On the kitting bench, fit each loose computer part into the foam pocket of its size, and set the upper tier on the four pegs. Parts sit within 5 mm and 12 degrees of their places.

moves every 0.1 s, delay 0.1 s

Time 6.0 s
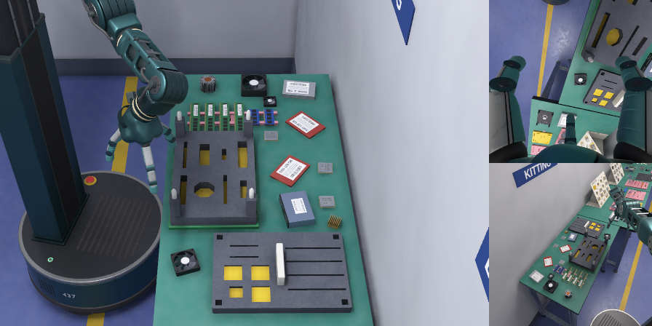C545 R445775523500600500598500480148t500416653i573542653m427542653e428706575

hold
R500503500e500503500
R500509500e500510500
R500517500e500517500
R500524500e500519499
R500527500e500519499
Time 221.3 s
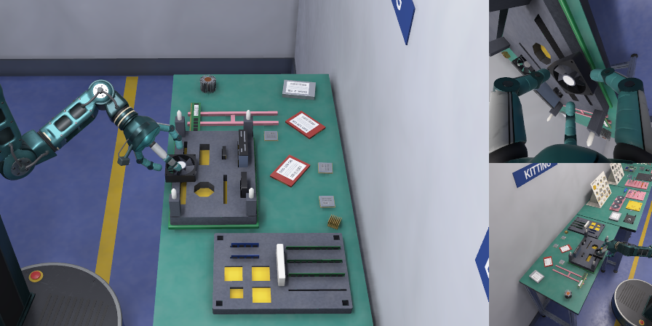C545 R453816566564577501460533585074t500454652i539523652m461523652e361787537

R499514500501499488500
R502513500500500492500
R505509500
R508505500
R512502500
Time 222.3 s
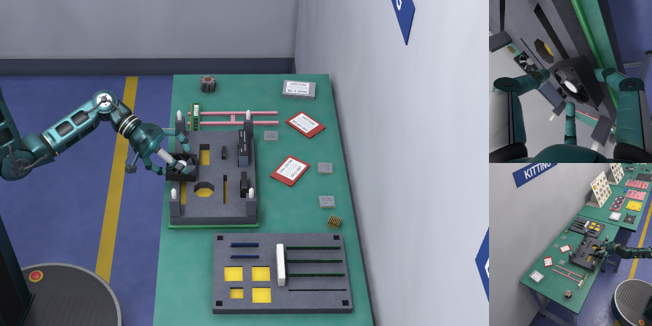C545 R459817566564577502459532586075t500454652i540523652m460523652e364787540

R509487501499500514500
R510489500499500515500
R512491500500500516500
R513493500500500517500
R513493500499500517500
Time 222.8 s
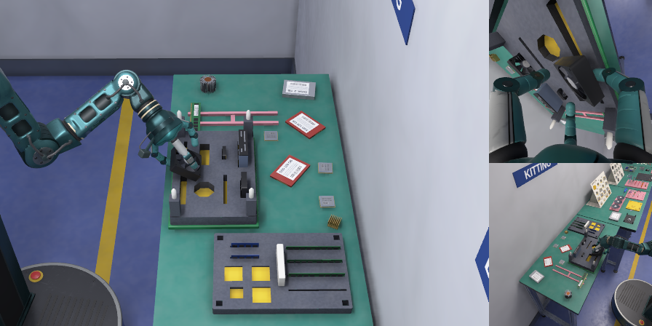C545 R465812567539592501451519585075t500454652i540523652m460523652e380783548

R514494500499500517500
R515496501500500518500
R515497501500500519500
R515498500499500519500
R512498500499500514500t500506500i495497500m505497500
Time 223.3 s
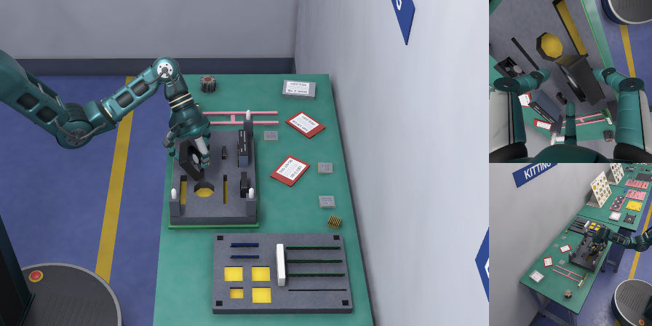C545 R471810567506600500447503585075t500454652i540523652m460523652e402773555

R507497500t500511500i490494500m510494500
R504496500t500511500i490494500m510494500
R503497500t500511500i490494500m510494500
R504497500t500511500i490494500m510494500
R504498500t500503500i496498499m504498499
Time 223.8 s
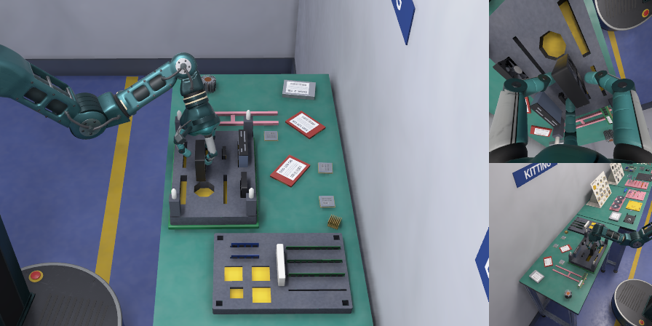C545 R474809567500600500447501585045t500470652i527516652m473516652e407769556

R503499500t500506498i491495497m509495497
Rt500502500i498499500m502499500
Rt500502500i498499500m502499500
R500499500t500504499i495497498m505497498
Rt500507497i490494496m510494496
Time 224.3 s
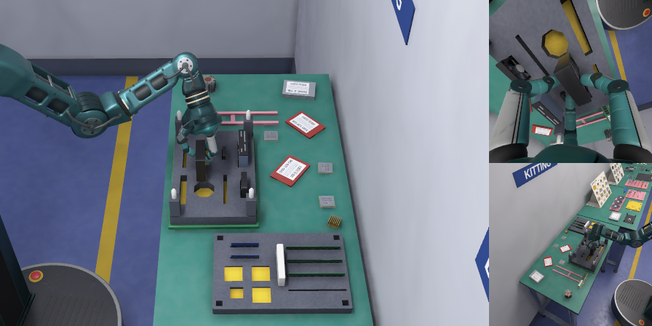C545 R475808567501600500447501585036t500474652i523513652m478513651e407769556

Rt500506498i491495497m508496497
R500498500t500506499i490494497m507496498
R499495503501500499500t500504499
R496494516502501496500t500504499i490494496
R493496528503501493500i489494495m506497497
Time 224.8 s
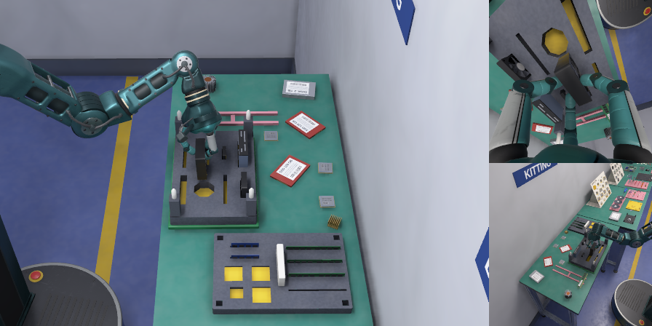C545 R475807570503600501448501585030t500478651i523513652m482510651e407769557

R493497531503501492500t500504498
R494499526503500493500i488493495m507496497
R497500515502500496500
R499500504
hold
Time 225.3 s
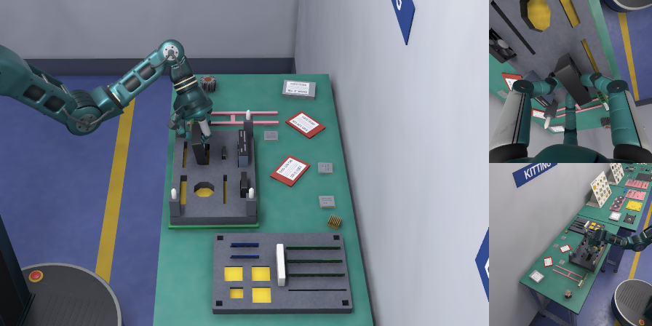C545 R472806581513599505449503586029t500478650i523513652m482510650e402771561

hold
R500500500
R502500502
R504500503500500501500
R505500503500501502500
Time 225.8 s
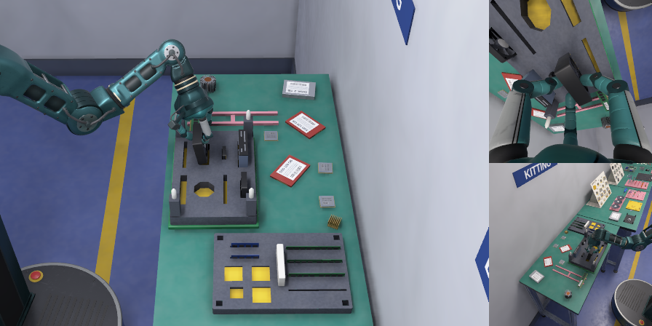C545 R473806581512599505448502586029t500478650i523513652m482510650e403770561

R505500502500501502500
R505500503500500502500
R503502502
R501503501
R500503499
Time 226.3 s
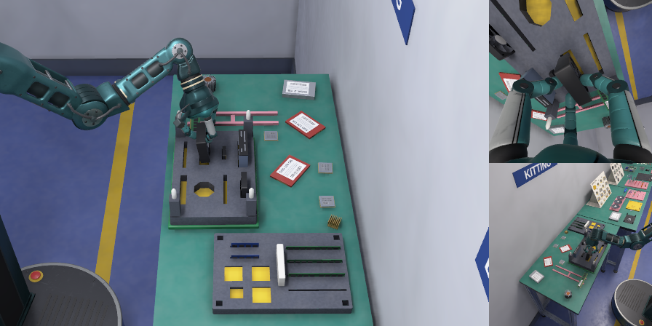C545 R475807582510599505449501586029t500478650i523513652m482510650e406768562

R500503499
R499503501498500500500
R498502503495500500500
R498501503
R497501502498500500500
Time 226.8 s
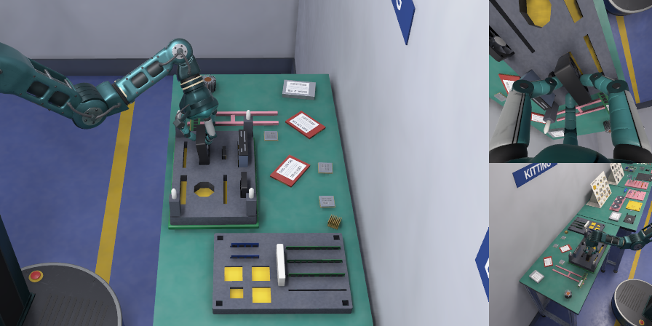C545 R475809583510600501449504586029t500478650i523513652m482510650e405767563

R497501500499500501500
R499501499500500503500
R503502499501500505500
R505503500500500506500
R505504501500500506500
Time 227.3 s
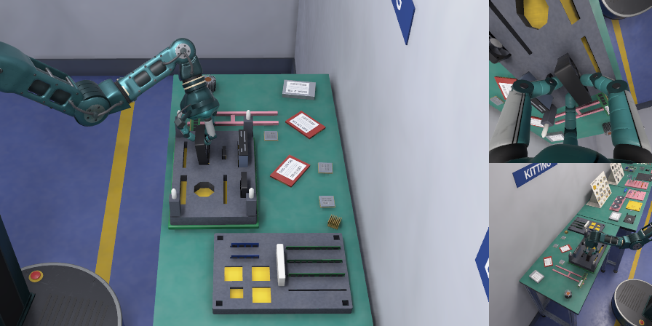C545 R475810583503600500449502586029t500479650i523513652m483510650e408765565

R505504500500500506500
R504503500500500504500
R502503500500500502500
R501505500
R501505500
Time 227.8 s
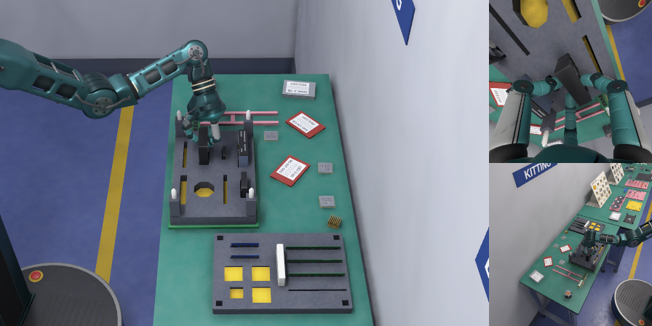C545 R476812583497600500449498586029t500479650i523513652m483510650e412761566

R500505500
R500505500
R500505500
R500503500
hold
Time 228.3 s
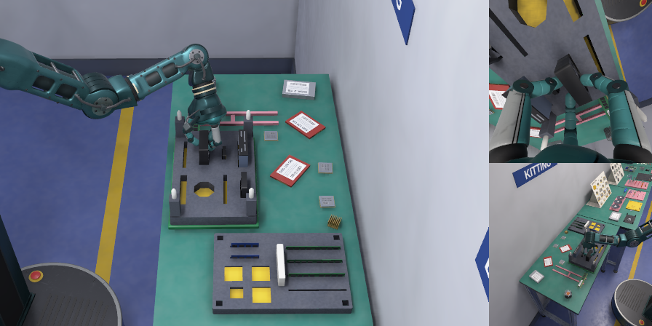C545 R477815583497600500449498586029t500479650i523513652m483510650e412761565

hold
Ri489494495m505497497
Rt500499500i494496497m500500499
Rt500492502i502501500m493504502
Rt500488502i506503500m489506502
Rt500488502i506504501m488507503
Rt500494501
Ri502501500m497502500
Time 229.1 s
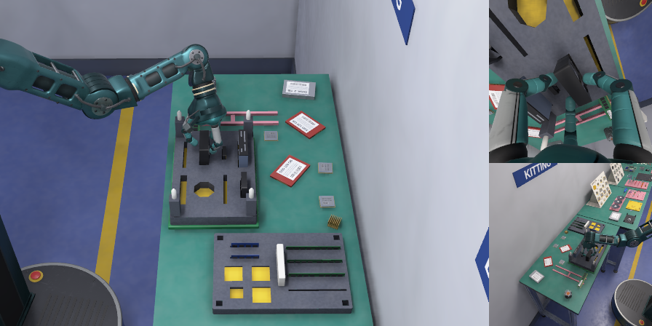C545 R477815583497600500449498586051t500466652i529517653m471517653e412761565

hold
R500499500
R500496500
R500490501500499500500t500504500i497498500m503498500
R499478505500494500500t500503499i497498499
R497469511500488500500t500501500i500500501m500500501
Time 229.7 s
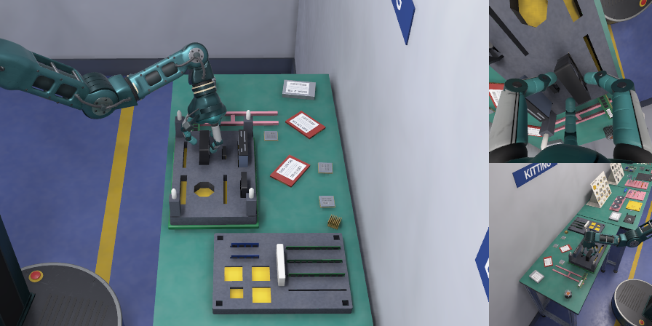C545 R476812583497600500447498585048t500468653i528516652m472516652e412761566

R494473520500483501500t500501500i499500500m501500500
R491482529501481501500t500505499i495497499m505497498
R490490534501481501500t500500501i499500500m501500500
R490496536501481501500t500499500
R491499536501481500500t500498501i501501501m499501501
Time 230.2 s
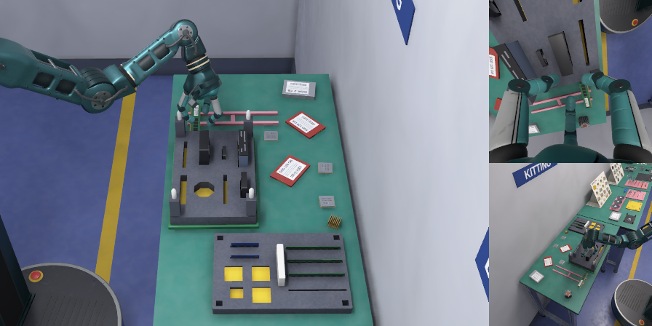C545 R472801597496600500423497564042t500470652i525515652m475515652e409760572

R490500536501481500500
R490502536501481501500
R490504536501481501500
R490508535502481500500
R491513533502481500500
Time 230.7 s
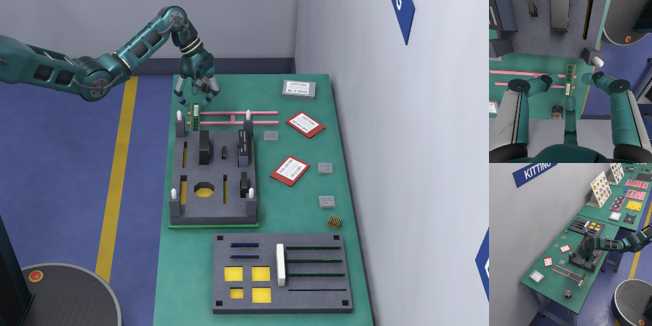C545 R467802617495600499405495532044t500469653i526515653m474515652e406758580

R492520528501481500500
R494527522501482500500
R497536513502485500500
R499540506502489500500
R499537501
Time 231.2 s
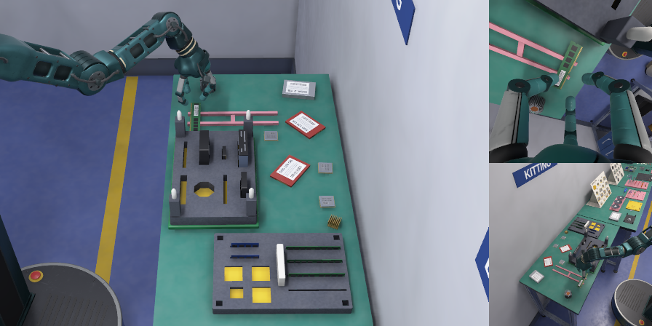C545 R464814629494600499400494502044t500469653i526515653m474515652e404757582

R500527499501499500500
R500514499
hold
hold
hold
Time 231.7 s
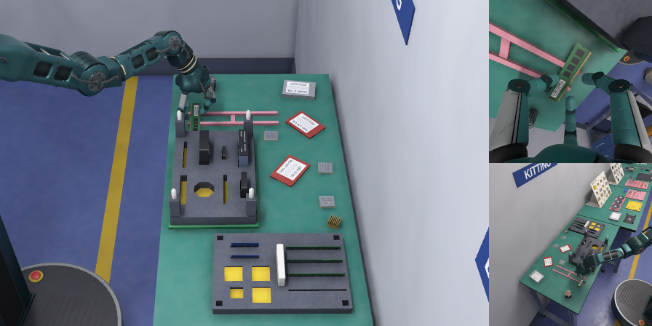C545 R464826629494600500400494497044t500469653i526515653m474515652e404758582

R501509502
R501518503
R501515503
R500507501
R500502500
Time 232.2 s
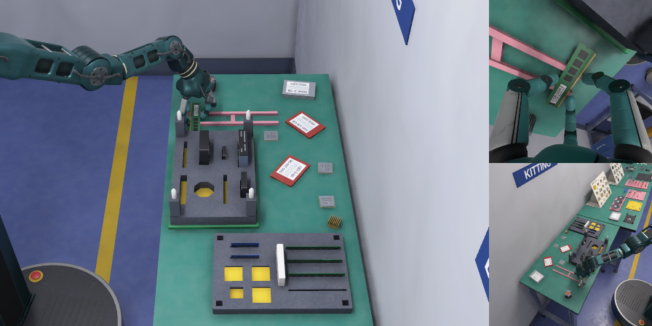C545 R464832630494600500400494498044t500469653i526515653m474515652e406754584

hold
hold
Rt500504500i498499500m502499500
Rt500506499i496497500m504498500
Rt500506499
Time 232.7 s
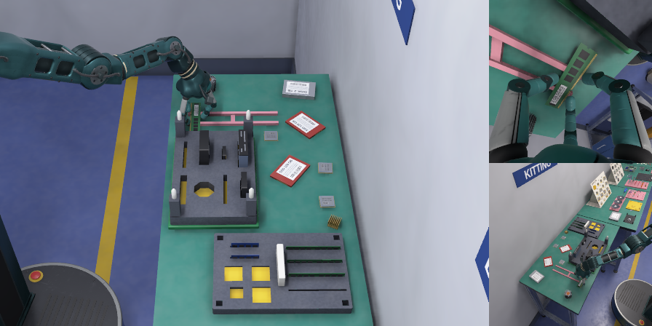C545 R464832630494600500400494497043t500471653i526515653m474515652e406754584

R500502500t500505500i495497500m504498500
Ri495497499m504498500
Rt500501499m503498499
Rt500503498i493496497m505497497
R500501500
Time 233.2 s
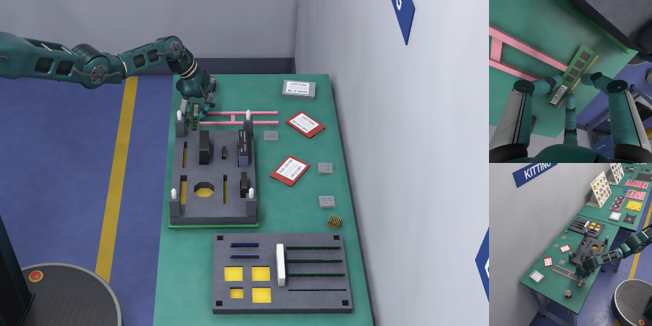C545 R464832630494600500400494498034t500476652i523514653m478512652e406754584

R500500500t500505499i493496498m505497498
R500499500
R500497500
R500494500
R500490500
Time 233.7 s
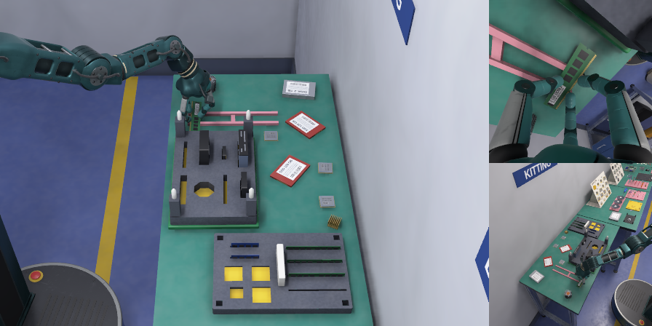C545 R464830630494600500400494498026t500478652i519511651m482510650e405755583

R500486499
R500484499
R500489500
hold
hold
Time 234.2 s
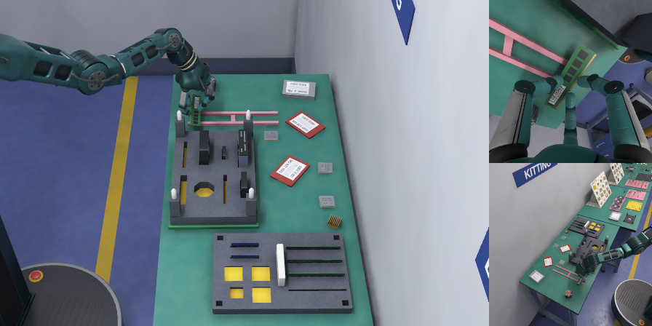C545 R464825630494600500400494498026t500478652i518511651m482510650e404757582

R501478497
R502457491
R503452480
R504458468
R507468458
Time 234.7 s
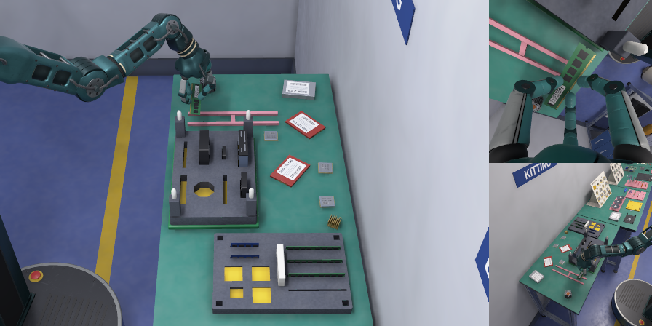C545 R465806622495600500400495498026t500478652i518511651m482510650e404761577

R509477453
R509486452499505501500
R508492455499510500500
R507496459499514500500
R506498462500517500500
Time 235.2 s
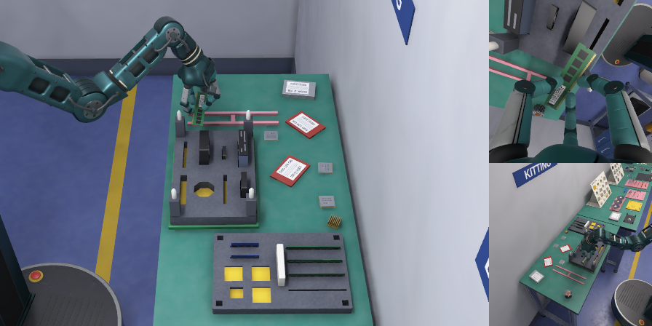C545 R470799598495600501401495511026t500478652i518511651m482510650e405767566

R506499464499519500500
R506500464499519500500
R507500464499519499500
R507500464500519499500
R507500464500519500500
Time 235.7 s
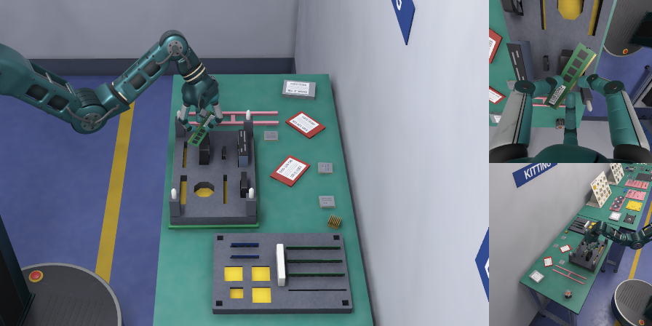C545 R473799578497600502411496545026t500478652i518511651m482510650e406769558

R506500464499519500500
R506500464499519500500
R506501464500518500500
R507501465500518500500
R507502464500519500500
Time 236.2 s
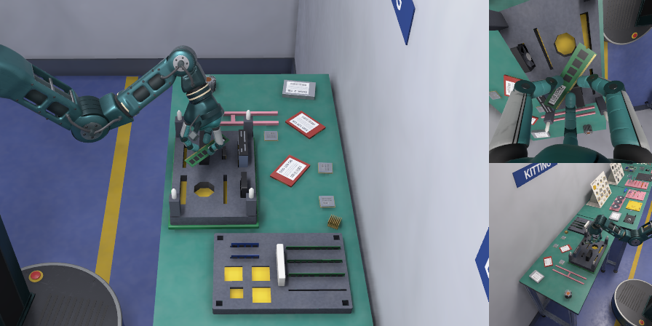C545 R477799559498600504432496573026t500478652i518511651m482510650e409769551

R506505465500519500500
R506507465500519500500
R506511466500519500500
R506514468500519500500
R506519471500519500500
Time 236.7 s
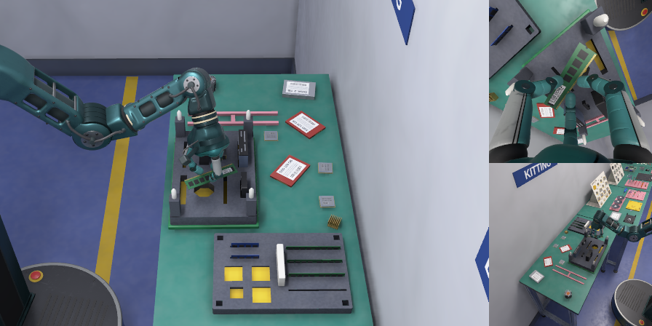C545 R480804540499600505462495592026t500478652i518511651m482510650e413767544

R505524475500519500500
R503529481500518501500
R502531486500517500500
R502528493500514500500
R501523497500509500500
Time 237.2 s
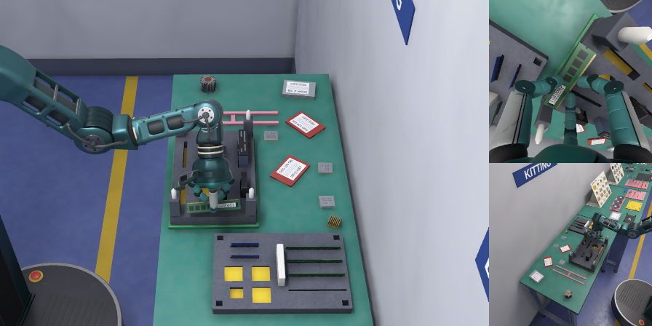C545 R482819531500600506494494600026t500478652i518511651m482510650e416765540

R500515499500504500500
R499509500
R500504500t500500499i501500500m499501501
Rt500495500i506503501m494503501
Rt500491501i509505502m491505502
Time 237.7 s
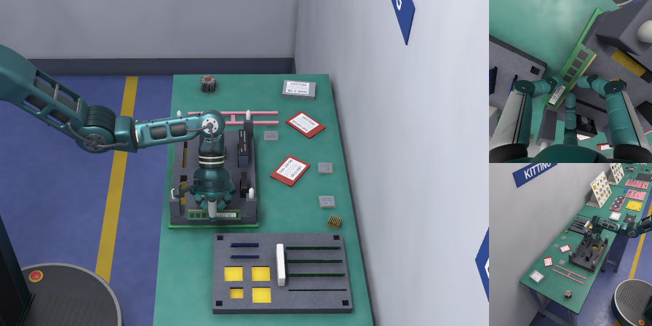C545 R482823530500600506498494600028t500477651i519511651m481511651e416765540

Rt500491501i509505501
Rt500494501
Rt500498500i505503501m496502501
hold
Ri501501501m496502501
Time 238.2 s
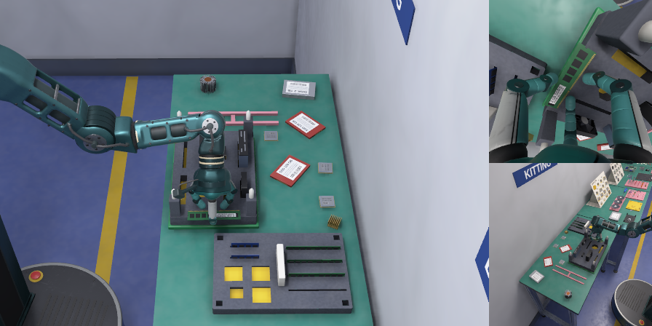C545 R482824530500600506497494600046t500468652i528516652m474515652e416765539

Rm497502500
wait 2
Rm501500500
R500499500502500500500t500504500i496498500m504498500
R500493498506500500500t500505500i495497500
R500490496510500500500t500505500m504498500
